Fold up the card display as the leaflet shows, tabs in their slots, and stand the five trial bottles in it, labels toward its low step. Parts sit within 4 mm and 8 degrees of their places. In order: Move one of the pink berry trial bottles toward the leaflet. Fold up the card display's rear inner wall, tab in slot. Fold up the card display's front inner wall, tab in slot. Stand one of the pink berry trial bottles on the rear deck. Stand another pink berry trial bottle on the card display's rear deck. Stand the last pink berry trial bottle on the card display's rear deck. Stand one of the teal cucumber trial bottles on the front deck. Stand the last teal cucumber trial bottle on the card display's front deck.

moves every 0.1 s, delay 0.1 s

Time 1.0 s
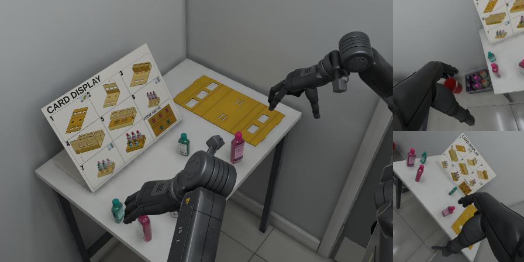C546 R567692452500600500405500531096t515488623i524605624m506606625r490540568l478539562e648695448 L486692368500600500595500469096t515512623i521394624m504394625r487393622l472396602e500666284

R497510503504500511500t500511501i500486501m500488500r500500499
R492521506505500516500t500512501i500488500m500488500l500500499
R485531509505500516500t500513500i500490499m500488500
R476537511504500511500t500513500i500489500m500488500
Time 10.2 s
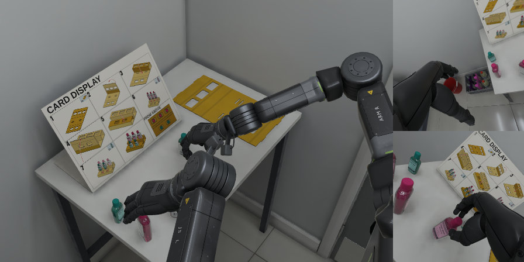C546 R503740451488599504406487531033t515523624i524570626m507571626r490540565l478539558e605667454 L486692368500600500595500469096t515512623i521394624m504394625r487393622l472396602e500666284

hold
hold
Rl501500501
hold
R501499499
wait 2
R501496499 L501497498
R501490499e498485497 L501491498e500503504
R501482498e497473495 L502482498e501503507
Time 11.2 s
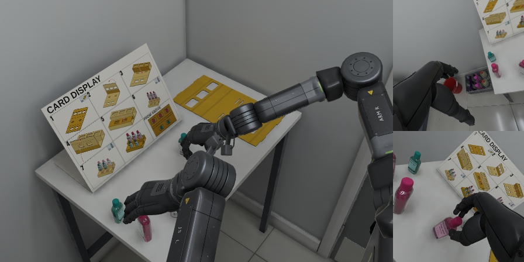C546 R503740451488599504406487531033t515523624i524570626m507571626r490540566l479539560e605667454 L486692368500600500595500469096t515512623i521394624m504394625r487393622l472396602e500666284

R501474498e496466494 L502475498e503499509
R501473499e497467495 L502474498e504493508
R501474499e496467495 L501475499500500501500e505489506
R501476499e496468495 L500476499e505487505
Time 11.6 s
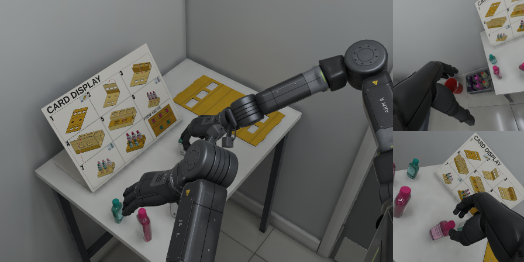C546 R504731451488599504406487531033t515523624i524570626m507571626r490540566l479539560e605655452 L486683368500600500595500469096t515512623i521394624m504394625r487393622l472396602e501665287

R500477499e496471496 L500477499e504487505
R500477499e497472496 L500477499e504487505
R500479499e497475497 L500479499e503488505
R501479499e498476498 L500479498e503489505
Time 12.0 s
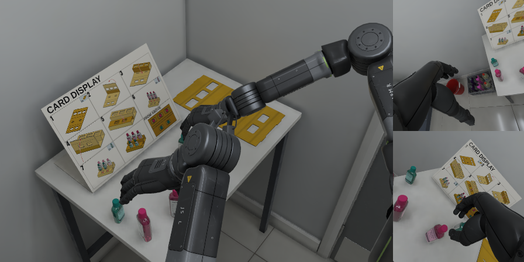C546 R504722451488599504406487531033t515523624i524570626m507571626r490540566l479539560e603643450 L486674368499600500595501469096t515512623i521394624m504394625r487393622l472396602e502660289

R501477499e498474498 L501478498500500499500e503489506
R500476498e497473497 L501477499e504489507
R500480498e496476498 L500481499e503493508
R501488499e496483499 L500489498e503499507
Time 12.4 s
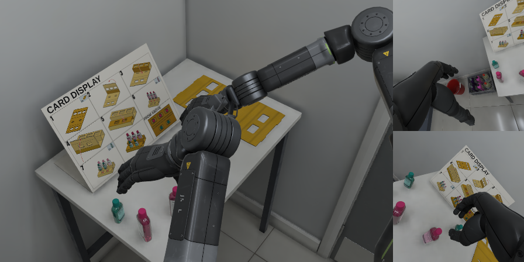C546 R504713451488599504406487531033t515523624i524570626m507571626r490540566l479539560e602632449 L486665368500600500595500469096t515512623i521394624m504394625r487393622l472396602e503655291

R501495499 Le502504505
hold
hold
hold
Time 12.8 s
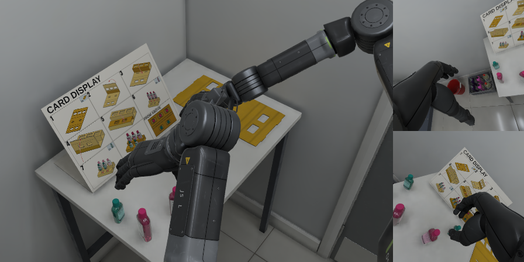C546 R503711451488599504406488531033t515523624i524570626m507571626r490540566l479539560e601628449 L486663368501600500595499469096t515512623i521394624m504394625r487393622l472396602e504656293

R501497498
hold
R501498500
R505496505501501500500
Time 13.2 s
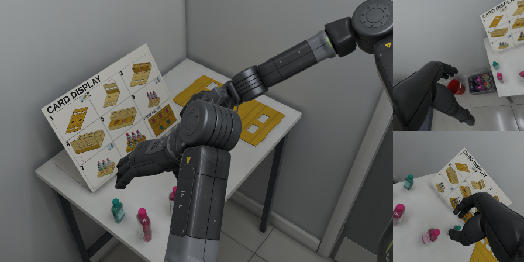C546 R504711451488599504406487531033t515523624i524570626m507571626r490540566l479539560e601628449 L486663368500600500595500469096t515512623i521394624m504394625r487393622l472396602e504655293

R511494512502503500500 L501498499
R518492519503504501500
R524491524504505501500
R529492527505506501500
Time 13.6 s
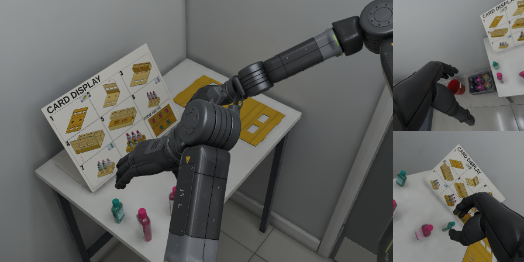C546 R508709458487599507407486534033t515523624i524570626m507571626r490540566l479539560e606629450 L486663368500600500595500469096t515512623i521394624m504394625r487393622l472396602e504655293

R533493529505507501500
R536497527504507501500
R536501522504507501500
R534506515503506501500
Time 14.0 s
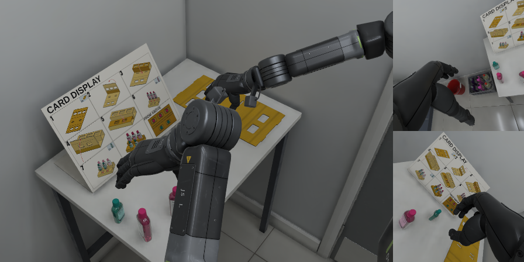C546 R521707470487598514411482542033t515523624i524570626m507571626r490540566l479539560e621635452 L486663368500600500595500469096t515512623i521394624m504394625r487393622l472396602e504655293

R528511507501505501500
R521515497500503501500e529549498
R511516486499501502500e520553495
R500516476499499503500e510557494
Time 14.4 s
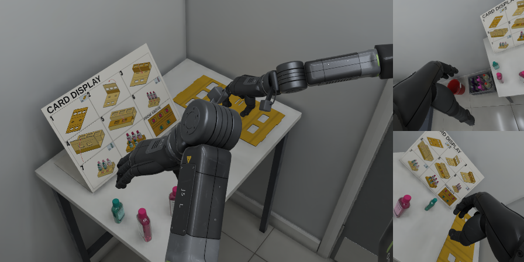C546 R532712472486598516414480547033t515523624i524570626m507571626r490540566l479539560e636652453 L486663368500600500595500469096t515512623i521394624m504394625r487393622l472396602e504655293

R488514468499497504500e500561492
R479508461499495505500e490559490
R472503455499493506500e482555489
R468497452499492506500e474550488
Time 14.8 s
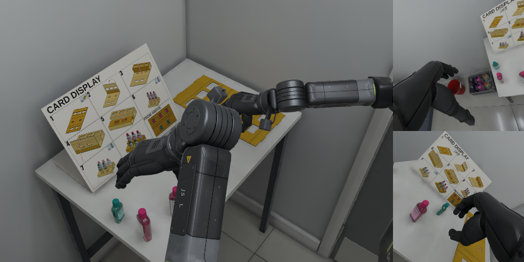C546 R526717459479597514413475543033t515523624i524570626m507571626r490540566l479539560e637676450 L486663368500600500595500469096t515512623i521394624m504394625r487393622l472396602e504655293

R467491451500491506500e469544487
R468485452501491506500e467536487
R470482455501492506500e468529488
R475481461502493506500e471521490
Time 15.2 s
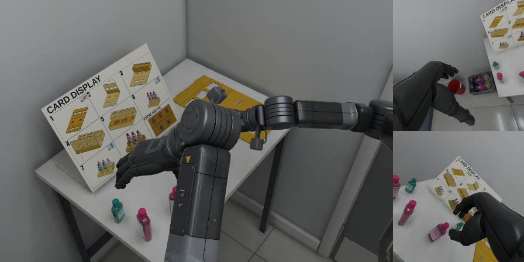C546 R513714440470595511411468532033t515523624i524570626m507571626r490540566l479539560e625694445 L486663368500600500595500469096t515512623i521394624m504394625r487393622l472396602e504655293

R480483467502494505500e475516492
R486486474501495504500e481511493
R491490483500497503500
R496493492500498502500
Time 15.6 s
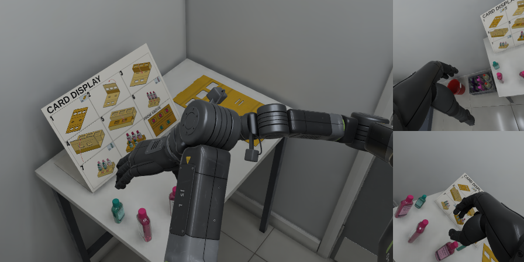C546 R505708428463593510411462525033t515523624i524570626m507571626r490540566l479539560e614701441 L486663368500600500595500469096t515512623i521394624m504394625r487393622l472396602e504655293

hold
hold
R501499499
Re498509494
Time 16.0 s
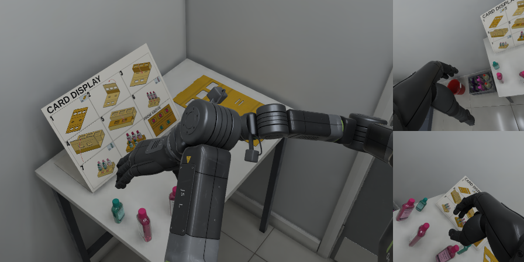C546 R504707427462592509411461523033t515523624i524570626m507571626r490540566l479539560e613702440 L486663368500600500595500469096t515512623i521394624m504394625r487393622l472396602e504655293

Re494522483
Re490531474
Re487532469
Re485532466
